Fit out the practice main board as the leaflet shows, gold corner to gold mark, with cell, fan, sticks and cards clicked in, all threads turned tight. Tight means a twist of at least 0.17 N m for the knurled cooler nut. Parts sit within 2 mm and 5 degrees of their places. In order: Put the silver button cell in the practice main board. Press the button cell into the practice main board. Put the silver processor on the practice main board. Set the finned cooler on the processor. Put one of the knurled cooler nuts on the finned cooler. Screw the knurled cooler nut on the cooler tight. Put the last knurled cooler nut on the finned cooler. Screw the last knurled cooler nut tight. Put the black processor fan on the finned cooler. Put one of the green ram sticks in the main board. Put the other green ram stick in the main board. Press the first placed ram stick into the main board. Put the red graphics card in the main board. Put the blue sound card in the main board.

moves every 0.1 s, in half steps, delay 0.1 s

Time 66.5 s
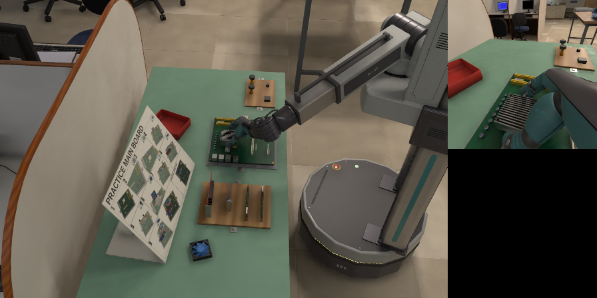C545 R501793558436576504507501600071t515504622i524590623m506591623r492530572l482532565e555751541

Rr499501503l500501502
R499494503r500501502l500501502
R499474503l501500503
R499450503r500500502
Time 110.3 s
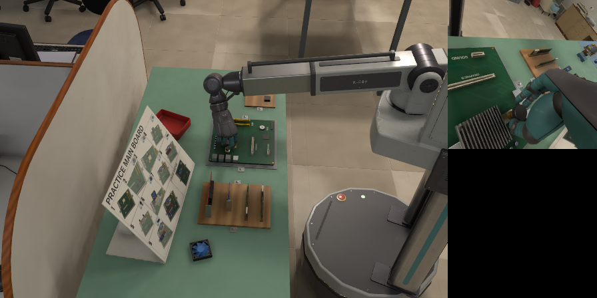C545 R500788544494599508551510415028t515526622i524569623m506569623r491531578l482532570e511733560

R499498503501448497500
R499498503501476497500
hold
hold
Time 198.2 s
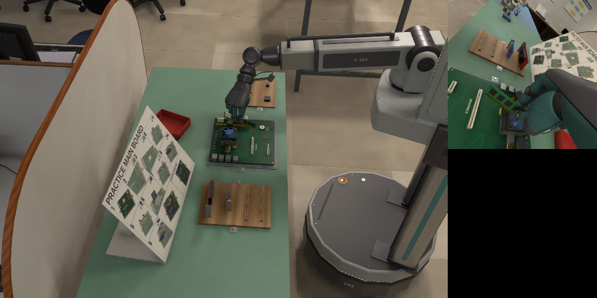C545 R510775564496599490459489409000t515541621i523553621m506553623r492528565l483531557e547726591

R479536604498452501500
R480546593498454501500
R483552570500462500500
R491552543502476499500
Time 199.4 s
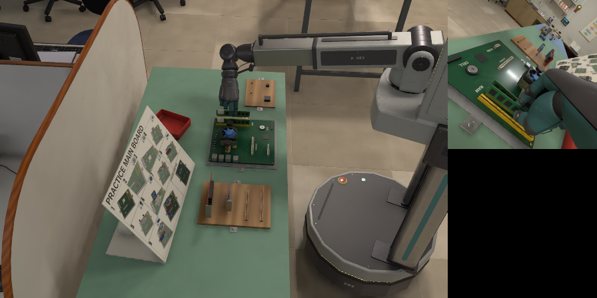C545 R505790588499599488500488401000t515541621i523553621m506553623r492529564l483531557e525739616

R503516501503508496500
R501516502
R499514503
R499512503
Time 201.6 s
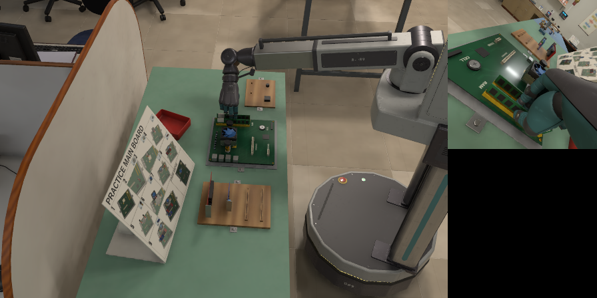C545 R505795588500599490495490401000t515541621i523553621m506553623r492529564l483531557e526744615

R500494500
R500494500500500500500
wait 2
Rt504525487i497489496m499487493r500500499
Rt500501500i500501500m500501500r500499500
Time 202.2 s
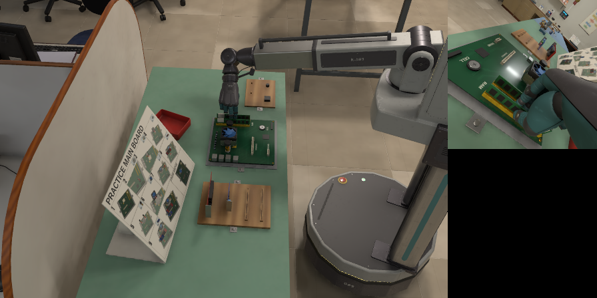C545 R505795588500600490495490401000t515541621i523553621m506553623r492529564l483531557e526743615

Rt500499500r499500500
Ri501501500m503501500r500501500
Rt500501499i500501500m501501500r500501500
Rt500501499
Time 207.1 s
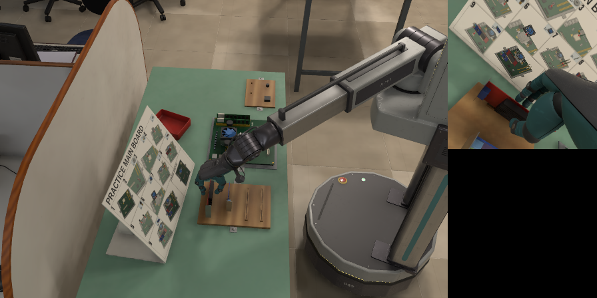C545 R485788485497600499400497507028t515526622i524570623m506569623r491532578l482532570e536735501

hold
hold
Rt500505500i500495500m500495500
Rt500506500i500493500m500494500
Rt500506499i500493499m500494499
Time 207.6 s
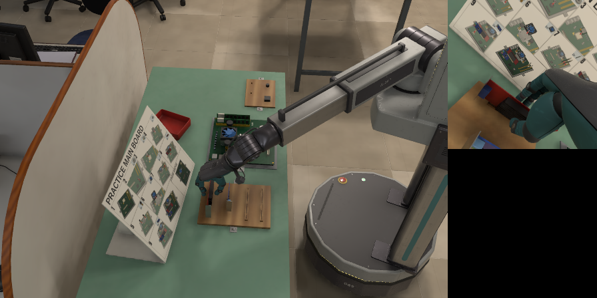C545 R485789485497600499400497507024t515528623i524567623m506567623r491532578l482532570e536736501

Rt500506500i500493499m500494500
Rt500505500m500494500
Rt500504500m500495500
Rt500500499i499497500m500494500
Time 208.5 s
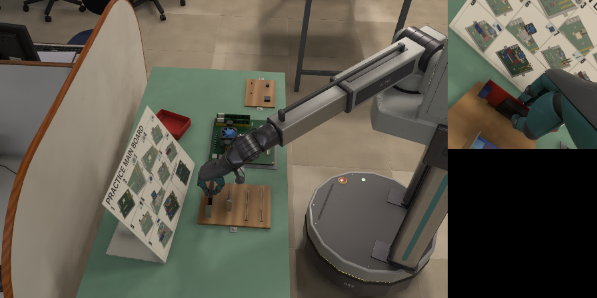C545 R485789485497600499400497507009t515534622i524558622m506558623r491532578l482532570e536736501

Rr500499496l502499496
Rr500499496l502500496
R499492503m499474484r500499496l501499496
R499482503i495475489r500499496l501499496
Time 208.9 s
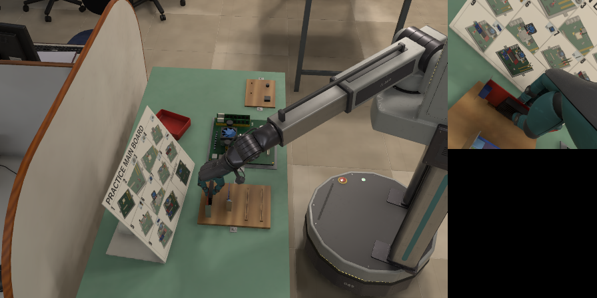C545 R485789485497600499400497507006t515536622i524557622m506557623r492530574l483531565e536736501

R499472503r500499496l500499496
R498462501
R498452501r500499496l500500498
R499442503r500499496l500501498
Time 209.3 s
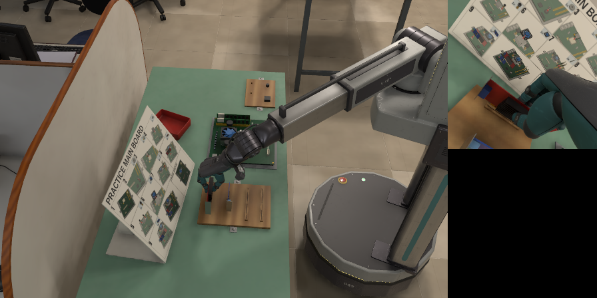C545 R485784485497600499400497507006t515536622i523557622m506557623r492529570l484530560e536731501

R499438503
R499444503r500500496
R499458503
R499480503
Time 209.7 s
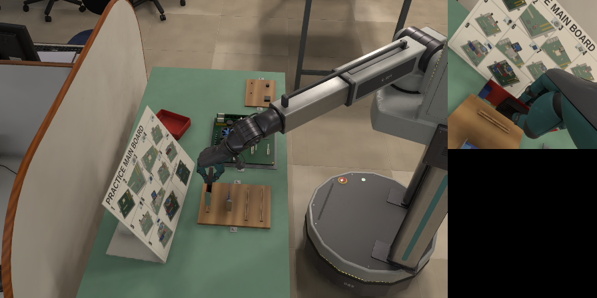C545 R485771485497600499400497507006t515536622i523557622m506557623r492528566l483531557e536721501

hold
Rr500500497l501500500
hold
B496499500
B484496500
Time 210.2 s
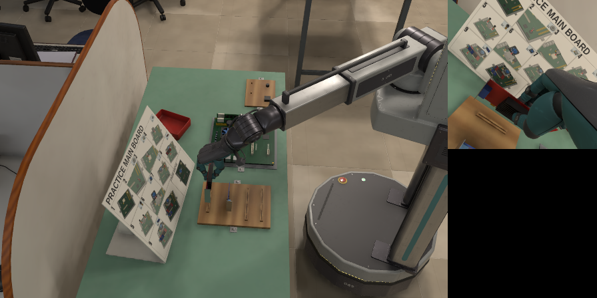C545 R485769485497600499400497507006t515536622i523557622m506557623r492528565l483531557e536719501

B469493500
B456491500
B450489500
B451489500
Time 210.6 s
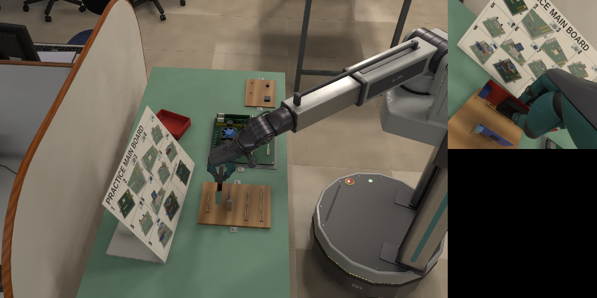C545 R496769483497600499400497507006t515536622i523557622m506557623r492528564l483531556e548719498

B459491500
B472494500
hold
hold
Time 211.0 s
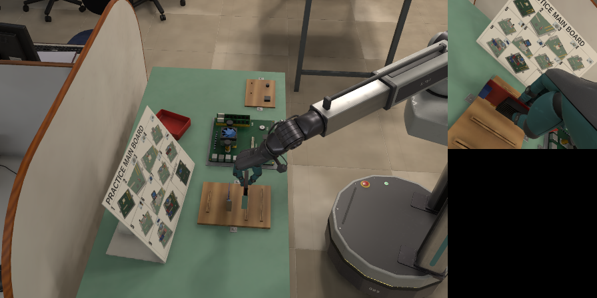C545 R515768478496600499400497507006t515536622i523557622m506557623r492528564l483531556e565719494

hold
hold
hold
hold
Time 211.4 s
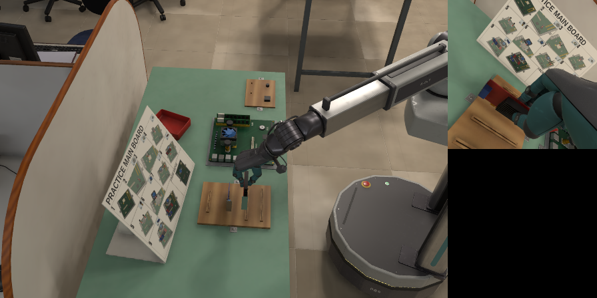C545 R514769479497600499400497507006t515536622i523557622m506557623r492528564l483531556e565719494

Rt508544470
hold
hold
R501496506
R502488524
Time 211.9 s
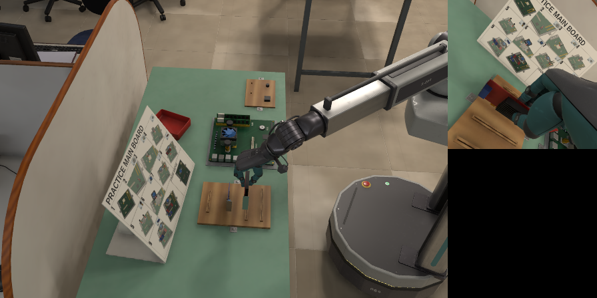C545 R514769479497600499400497507006t515536622i523557622m506557623r492528564l483531556e565719494

R505482547
R511488580
R515498608501500497500
R515508621
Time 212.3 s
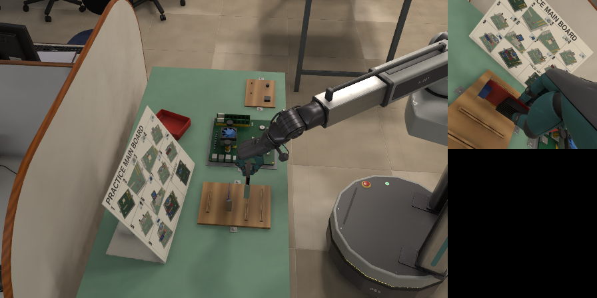C545 R516766491497600499400497507006t515536622i523557622m506557623r492528564l483531556e567717503

R516514623
R518518622
R517522620501500497500
R516526619
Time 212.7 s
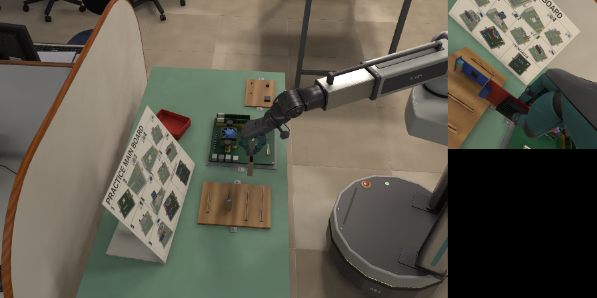C545 R520770517498600499400498507006t515536622i523557622m506557623r492528564l483531556e572719526

R516530619
R515536617
R516538610501500497500
R512538582
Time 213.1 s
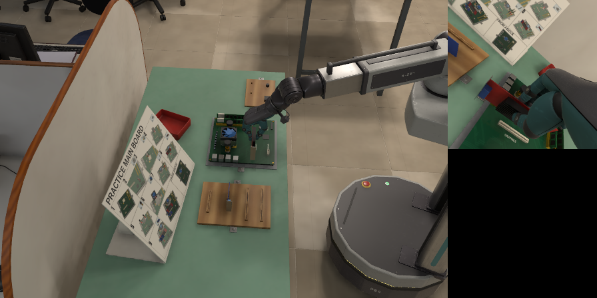C545 R523777542499600499400499507006t515536622i523557622m506557623r492528564l483531556e576724547

R507536555
R504522528
R500508509
hold
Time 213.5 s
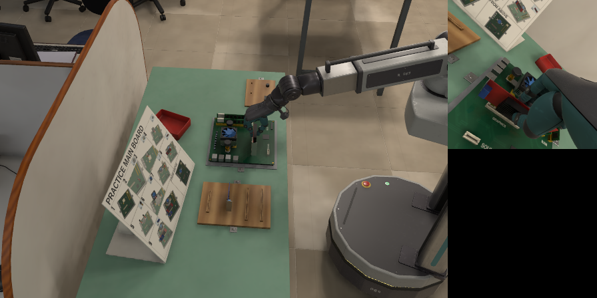C545 R524783552500600500400500507006t515536622i523557622m506557623r492528564l483531556e577730558

hold
R499498503
hold
R501500502501500502500
R501504502500500504500
R500508500499502507500t507544470
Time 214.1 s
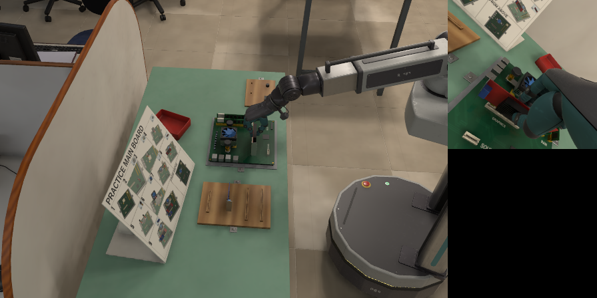C545 R524784552500600500400499507006t515536622i523557622m506557623r492528564l483531556e577730557

R499508503
R501510502
R499512503
R499508503
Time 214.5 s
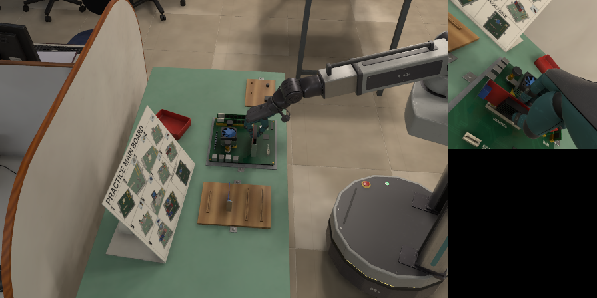C545 R524785551496600500400496508006t514536622i523557622m506557623r492528564l483531556e579733557

hold
R499500503
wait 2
R499506503
R499512503
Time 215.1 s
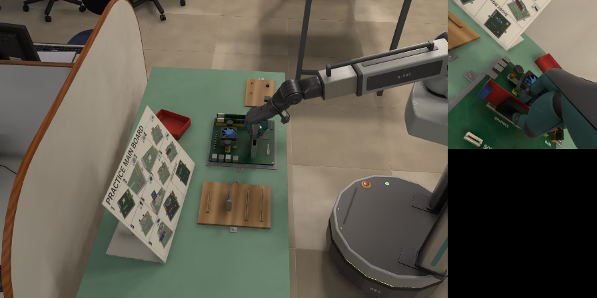C545 R524787551496600500400496508006t514536622i523557622m506557623r492528564l483531556e579734557

R499518503
R499524503
R499528503t509545468
R499530503
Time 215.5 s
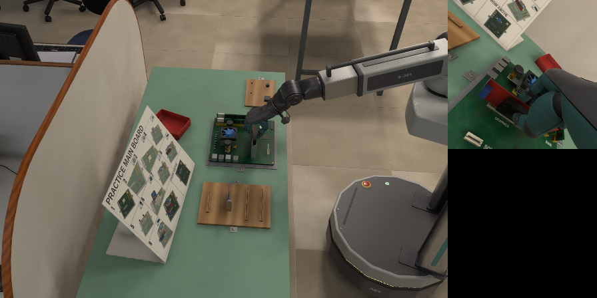C545 R524787551496600500400496508005t514536621i523557622m506557623r492528564l483531556e578734557

R499532503
hold
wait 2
R499520503
R499508503
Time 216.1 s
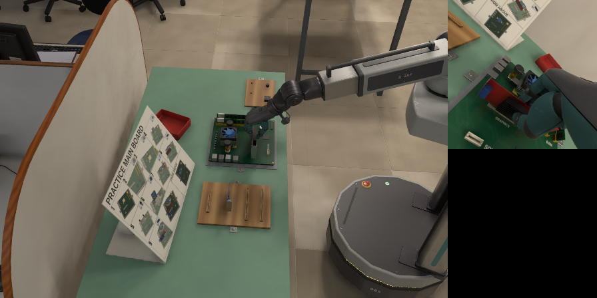C545 R524787551496600500400496508005t515537621i523557622m506557623r492528564l483531556e578735557

R499500503
R499494503
R499494503
hold
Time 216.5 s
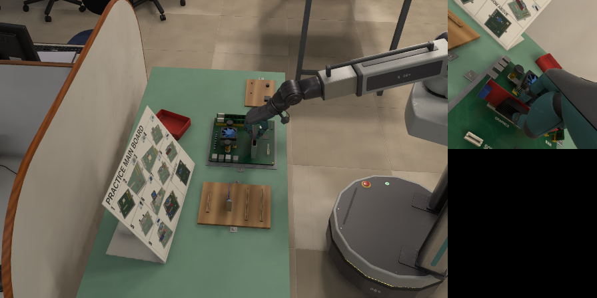C545 R524787551497600500400497508006t515536621i523557622m506557623r492528564l483531556e578734557

hold
Rt504526487i498487495m499486493r500500499
Rt500499500i500499500m500499500r500500501l501500500
Ri500501500m500501500r499500500l499500500
Rr500500499l499500500
Rt500501499i499501500m500501499r500500499l500500501
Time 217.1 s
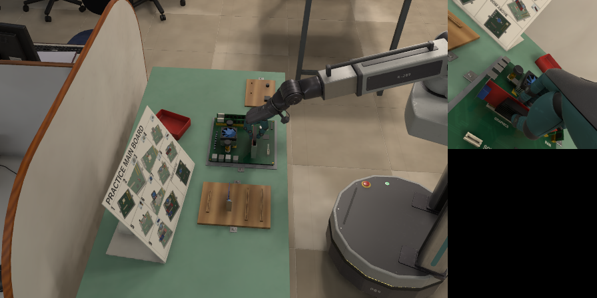C545 R524786551496600500400496508010t515533622i524559622m506559624r492528565l483531556e579734557

Rt500500499l501500500
Rt500496499i500505501m500505499r500500501l501500501
Rt500493500i500508501m500507500r499501505l500499505
Rm501507500r499501506l500500509
Rt500497500i500504500r499503507l500500506
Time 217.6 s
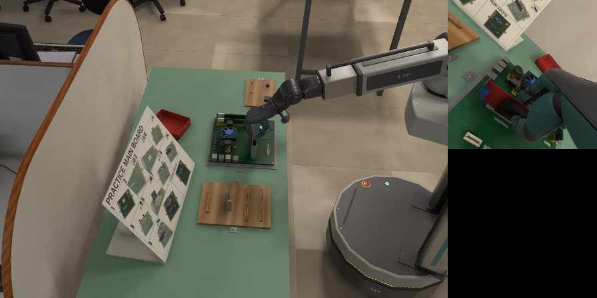C545 R524786551496600500400496508018t515530621i523563623m506563623r492528566l483530557e579733557

Rr500502507l500502508
Rt500501500r500502506
Rl500501505
hold
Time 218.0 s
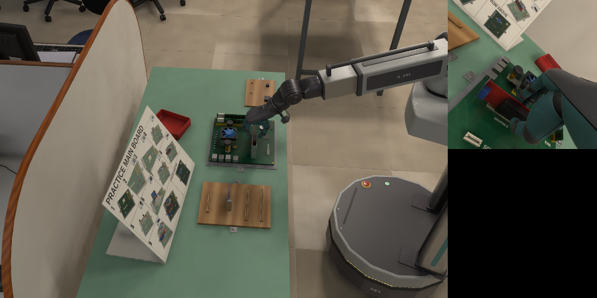C545 R524786551496600500400496508025t515527621i523567623m507567623r492531576l483531567e579733557

R501488502r500500501l500501502
R501468502l500501502
R495456491499498503500
R488456473498500508500
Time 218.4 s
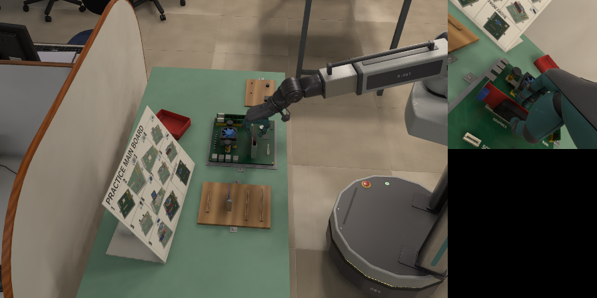C545 R524784551496600500400496508024t515528622i523567623m507567623r492532578l482532569e579731557

R480462445496500518500
R472476419495500528500l500500501
R465486401494500531500
R461496394492500527500
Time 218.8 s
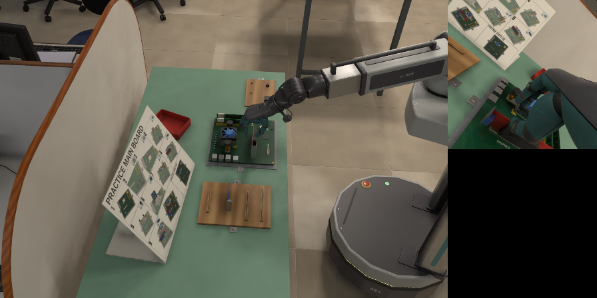C545 R520775540484599498402484508024t515528622i523567623m507567623r492531578l482532570e580728548

R460500392492500518500
R458504393
R456506394499498498500
R454510393501498490500
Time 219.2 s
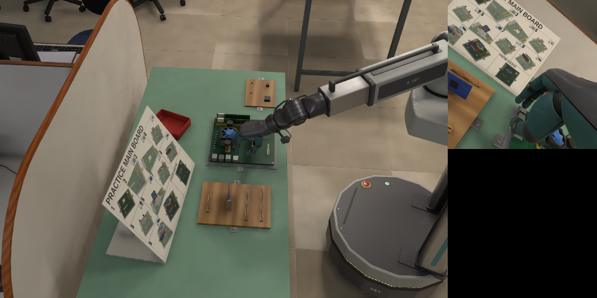C545 R511775516471596493404472509024t515528622i523567623m507567623r492531578l482532570e576732530

R455514395504500482500
R457518398506500478500
R463524415507500480500
R474528439506500486500
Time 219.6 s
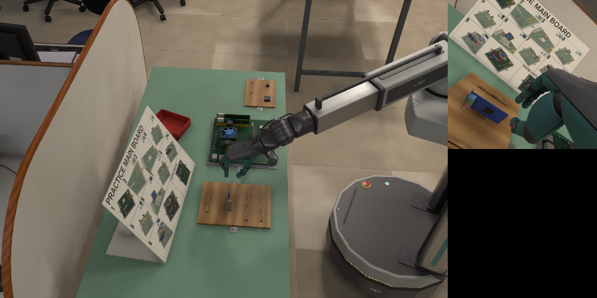C545 R503778493482598497402483508024t515528622i523567623m507567623r492531578l482532570e561731508

R485524467504500491500
R496512488
hold
R499498503
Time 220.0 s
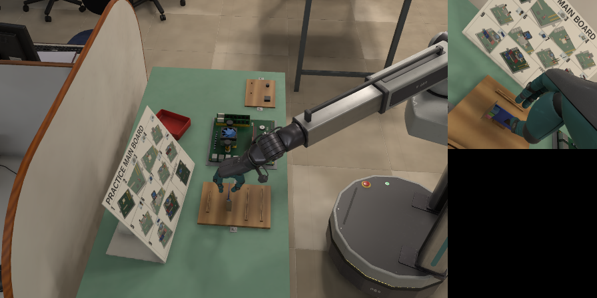C545 R499783484490599501401490508024t515528622i523567623m507567623r492531578l482532570e554733498

hold
hold
R499508503
R501516502
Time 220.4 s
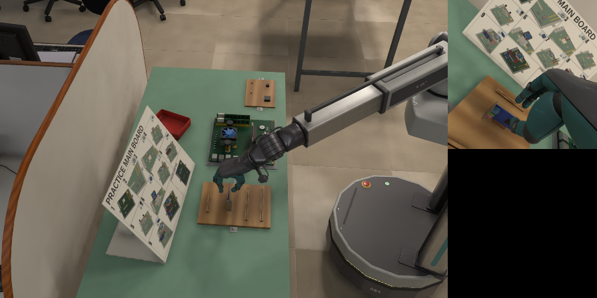C545 R499783484490599500401490507024t515528622i523567623m507567623r492531578l482532570e554733498

R500520500
R500518500
R499518503
R499516503
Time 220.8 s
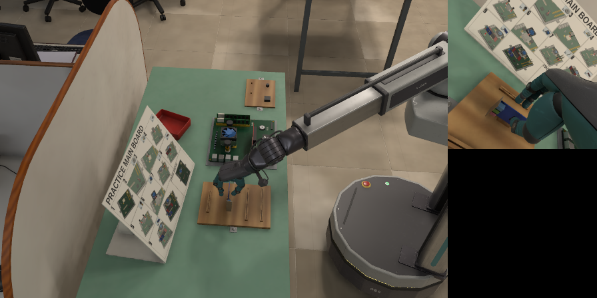C545 R499787483490599500401490507024t515528622i523567623m507567623r492531578l482532570e554737497

R499510503
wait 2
Rt500501500i500498500m500498500
Rt500504500i500495500m500495500
R499500503
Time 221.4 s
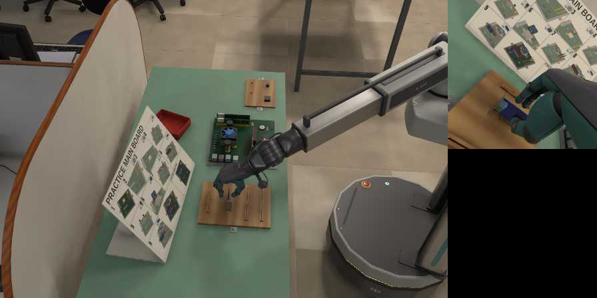C545 R499789483490599500401490507024t515528622i523567623m507567623r492531578l482532570e554739497

Rt500504500i500495499m500495500
Rt500504500i500495499m500495500
Rm500495500
Rt500503500i500499500m500495500
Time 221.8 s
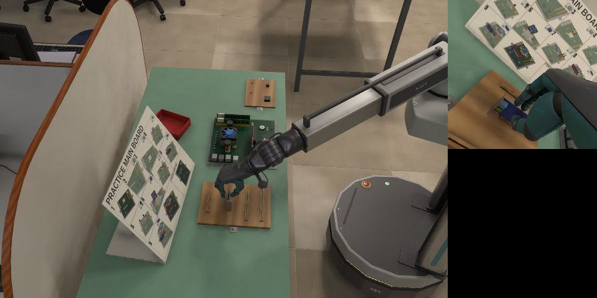C545 R499789483490599500401490507013t515532622i523561622m507561623r492531578l482532570e554739497

Rt500503500m500495500
Rt500504500i500499500m500495500
Rt500504500i500497499m500495500
Rt500504500i500496499
